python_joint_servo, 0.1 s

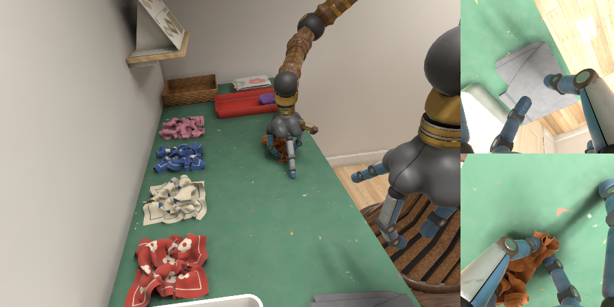R joints 34 52 -104 94 49 -85 69, 576 -60 20, -1 -7 -100, 100 -3 0, 2, tips 0 -6 178, 118 0 176, 0 16 177, -118 0 176. L joints 94 65 -93 113 66 -97 33, 502 555 238, 0 0 -100, -97 -24 0, 35, tips 0 27 179, 146 0 157, 0 -27 179, -146 0 158. Torso joints 479. Base. Camera 788 893 644, -1 -85 -52, -99 7 -10
right.servo_j([0.599, 0.906, -1.816, 1.634, 0.859, -1.481, 1.207])
right.gripper.move(0.002)
right.move_thumb(0.000, -0.006, 0.178)
right.move_index(0.118, 0.000, 0.176)
right.move_middle(0.000, 0.016, 0.177)
right.move_ring(-0.118, 0.000, 0.176)
left.servo_j([1.634, 1.138, -1.615, 1.976, 1.152, -1.697, 0.569])
left.gripper.move(0.035)
left.move_thumb(0.000, 0.027, 0.179)
left.move_index(0.146, 0.000, 0.157)
left.move_middle(0.000, -0.027, 0.179)
left.move_ring(-0.146, 0.000, 0.158)
torso.move(0.479)
base.move(0.000, 0.000, 0.000)

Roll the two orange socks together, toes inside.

right.servo_j([0.605, 0.907, -1.817, 1.642, 0.855, -1.481, 1.209])
right.gripper.move(0.000)
right.move_thumb(0.000, 0.013, 0.165)
right.move_index(0.115, 0.000, 0.177)
right.move_middle(0.000, -0.010, 0.160)
right.move_ring(-0.116, 0.000, 0.177)
left.move_index(0.146, 0.000, 0.158)
